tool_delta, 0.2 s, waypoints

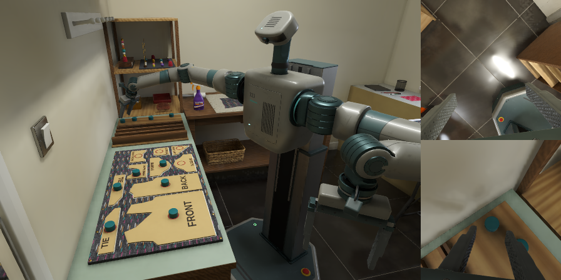R -582 604 1647, -43 86 28, 54 0 84, 54. L 293 506 432, 0 100 0, -92 0 40, 128. Base. Camera 679, 0 44 90, 100 1 0

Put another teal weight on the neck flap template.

R506503516500503501500 L500500500 B500500500
